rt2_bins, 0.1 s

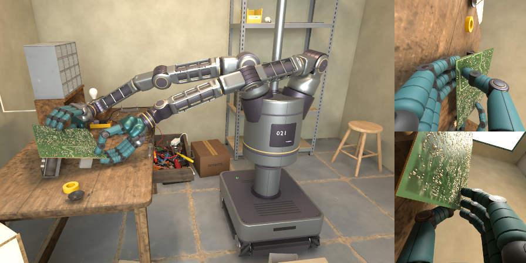R 161 -1220 878, 89 -46 -3, 13 19 97, 0, tips 0 -15 230, 37 13 233, 0 13 232, -37 9 231. L 374 -961 817, 36 -82 -45, 25 -38 89, 1, tips 0 19 228, 37 -10 234, 0 -10 234, -37 -9 236. Camera 1511 -675 1347, -92 12 -36, 13 99 0

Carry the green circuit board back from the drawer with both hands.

0 128 128 127 128 130 128 255 128 128 128 128 128 128 128 128 128 128 128 128 127 128 126 128 128 128 255 128 128 128 128 128 128 128 128 128 128 128 128
